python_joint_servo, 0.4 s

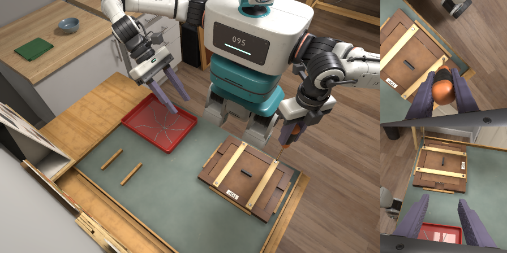R joints 108 49 -90 108 -53 63 -33, 420 -44 227, 0 67 -74, 100 0 0, 54. L joints 145 67 -120 127 119 -96 110, 316 283 189, 0 0 -100, -81 59 0, 29. Torso joints 376. Base. Camera 800 295 798, -46 -37 -81, -59 80 -2
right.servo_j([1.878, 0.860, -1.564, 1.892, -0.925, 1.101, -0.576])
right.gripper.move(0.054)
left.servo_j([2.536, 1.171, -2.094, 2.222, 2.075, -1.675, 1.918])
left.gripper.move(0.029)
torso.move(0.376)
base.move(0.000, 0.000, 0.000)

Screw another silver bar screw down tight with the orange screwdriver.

right.servo_j([1.876, 0.861, -1.565, 1.894, -0.927, 1.099, -0.577])
left.servo_j([2.526, 1.177, -2.104, 2.233, 2.059, -1.661, 2.372])
left.gripper.move(0.000)
torso.move(0.377)
